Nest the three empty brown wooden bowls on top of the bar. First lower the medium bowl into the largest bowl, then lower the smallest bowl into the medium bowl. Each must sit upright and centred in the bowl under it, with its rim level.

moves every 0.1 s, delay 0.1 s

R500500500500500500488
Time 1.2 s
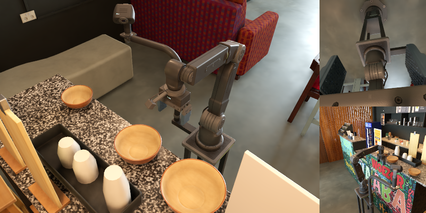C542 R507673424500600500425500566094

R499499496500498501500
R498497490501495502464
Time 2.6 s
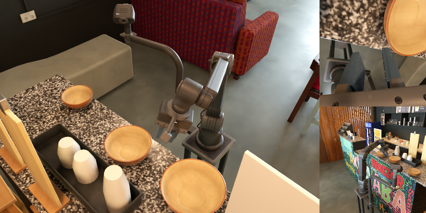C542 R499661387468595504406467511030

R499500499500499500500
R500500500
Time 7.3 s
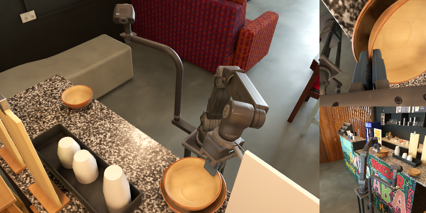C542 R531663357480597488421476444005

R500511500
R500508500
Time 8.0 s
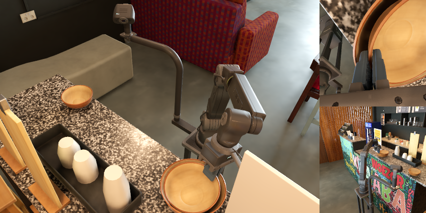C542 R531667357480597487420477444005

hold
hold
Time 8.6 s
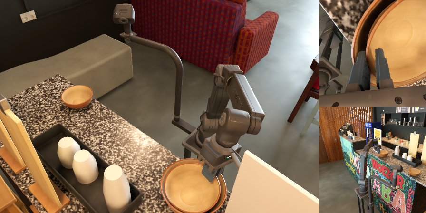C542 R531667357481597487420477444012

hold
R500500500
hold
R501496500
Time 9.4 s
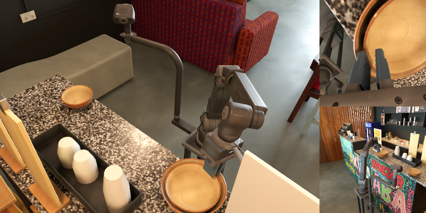C542 R531659359481597487420477444012

R478491526
R467500535499500501513
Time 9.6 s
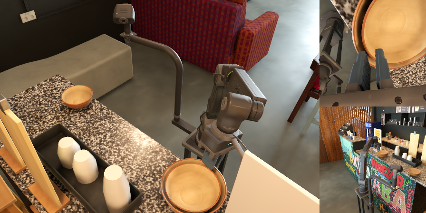C542 R527658364480597487420476444012

R463503538499500501500
R462504538499501501508
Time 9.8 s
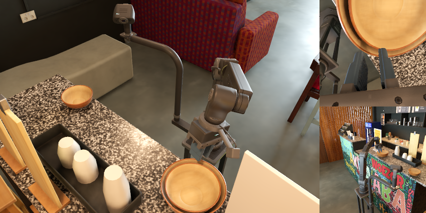C542 R517659374479597486421475445029

R462504537
R462503538500500501500
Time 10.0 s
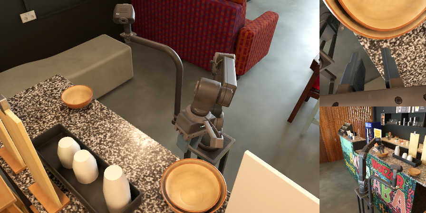C542 R511659380479597486420475445029

R462502538500500502500
R462501538
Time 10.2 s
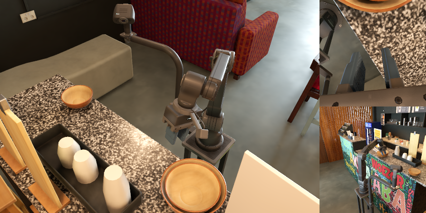C542 R503660388478596485421474445029

R462501538499501501500
R462501537
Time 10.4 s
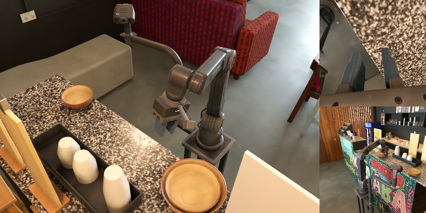C542 R495660396478596485421473446029

R462501537500500501500
R462501538500500502500
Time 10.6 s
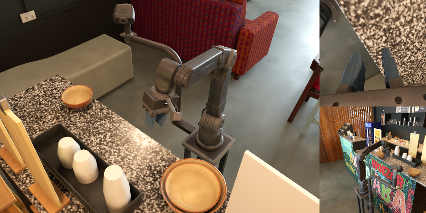C542 R484660406477596484421472446029

R462501538
R462501537
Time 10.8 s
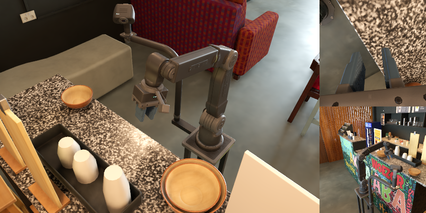C542 R478661412476596484421471446029

R461501537500501501500
R461501538499501501500
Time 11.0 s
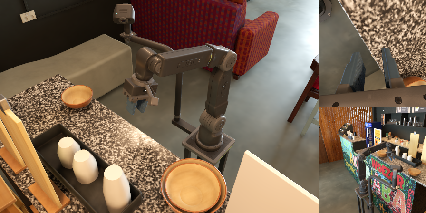C542 R470661420476596484421471446029

R461501538
R461501537500500501500
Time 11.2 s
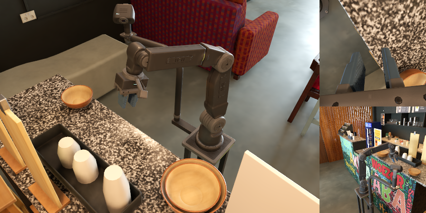C542 R462661428476595483421470447029

R461501537500500502500
R462502538
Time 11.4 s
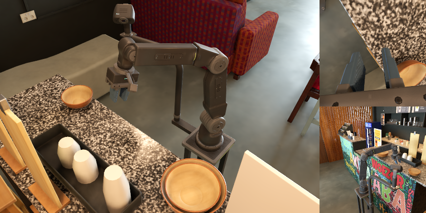C542 R454661436475595483421469447029

R462502538500501501500
R462501537
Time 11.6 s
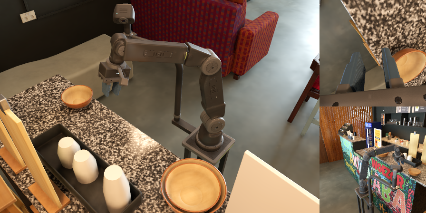C542 R446662444474595483421469447029

R462501536499500501500
R467502532499500501500
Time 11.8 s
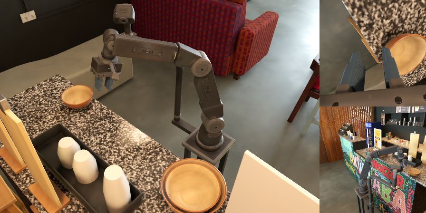C542 R437662452474595482421468447029

R474502526
R484501516
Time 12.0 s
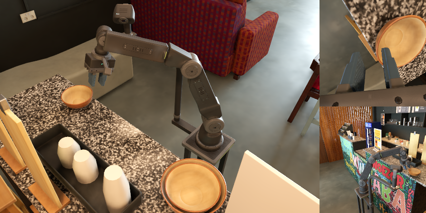C542 R432662458473595482421468448029

R493500507
hold
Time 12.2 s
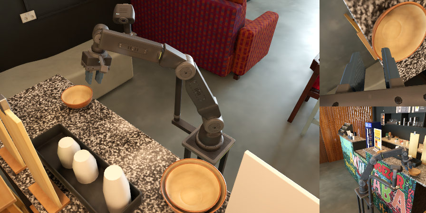C542 R430662459473595482421468448029

hold
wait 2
R497508498
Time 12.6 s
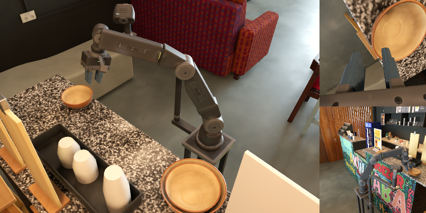C542 R430662459473595482421468448029

R493516496
R492521495
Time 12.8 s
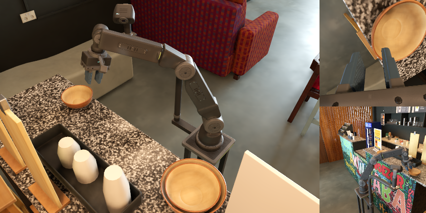C542 R429664459473595482421468448029

R493522495
R494519496
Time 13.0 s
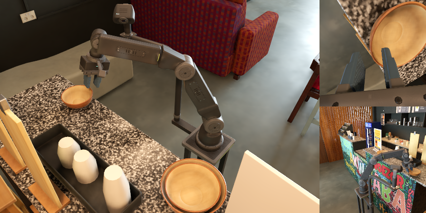C542 R427669458473595482421468448029

R496514497
R498507498
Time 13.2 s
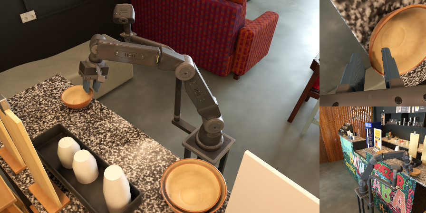C542 R426673457473595482421468448029

hold
R500500500
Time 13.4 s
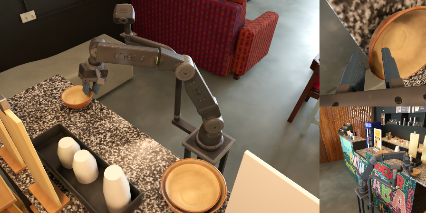C542 R426674457473595482421468448029

R500500500500500501471
hold
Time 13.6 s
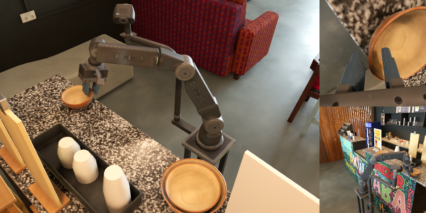C542 R426674457473594482421467448029

R500500500500500500500
hold
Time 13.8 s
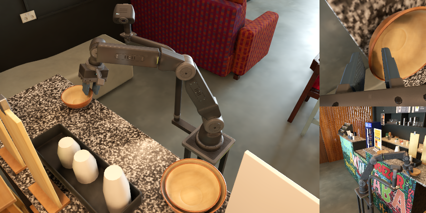C542 R426674457472594482421467448023

hold
hold
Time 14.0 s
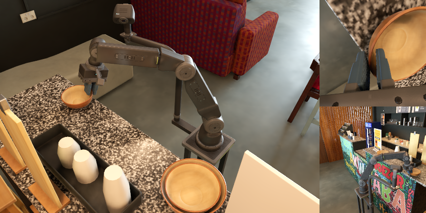C542 R426674457473594482421467448008

hold
hold
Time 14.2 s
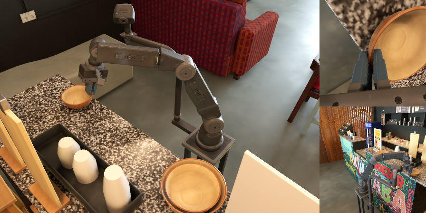C542 R426674457473594482421467448007

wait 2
R503490498
R506479494
R512468487
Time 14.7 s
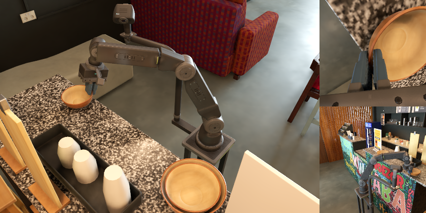C542 R427671456473594482421467448007

R518463481
R527465474
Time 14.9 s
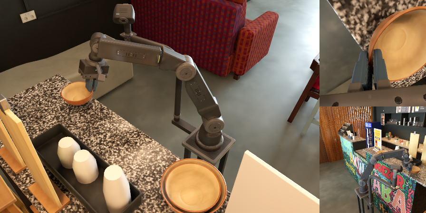C542 R430664453473594482421467448007

R533473468
R537484464
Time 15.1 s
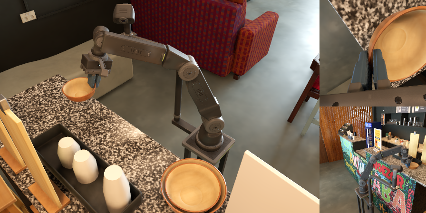C542 R436657447473594482421467448007

R538494462
R539499461
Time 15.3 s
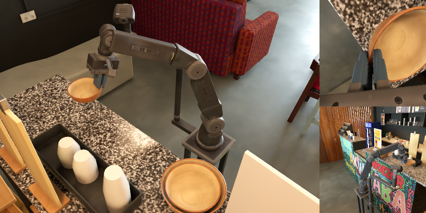C542 R444654439472594482421467448007

R539500460
R539500460
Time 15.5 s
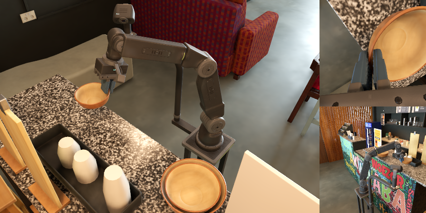C542 R452654431472594482421467448007

R540500461
R540500461
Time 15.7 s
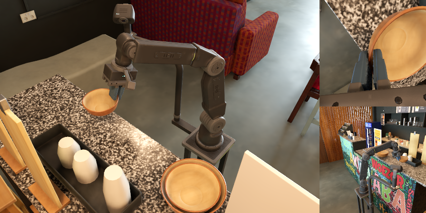C542 R461654422472594482421467448007

R539500461
R539500460
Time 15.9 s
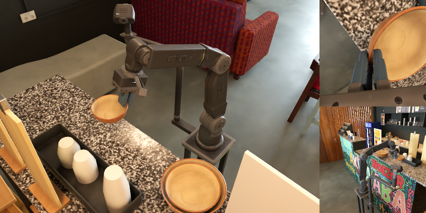C542 R469655414472594482421467448007

R539500460
R539500461
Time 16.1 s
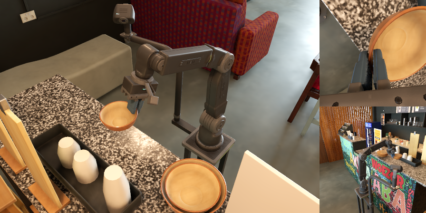C542 R478655405472594482421467448007

R539500461
R539500460
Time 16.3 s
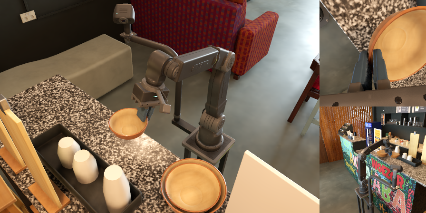C542 R486654397472594482421467448007

R539501460
R540500460
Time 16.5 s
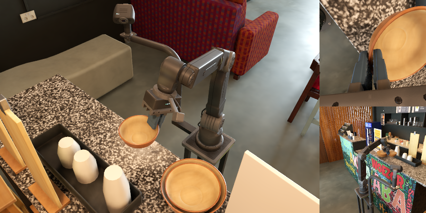C542 R495655389472594482421467448007

R539500460
R539501460
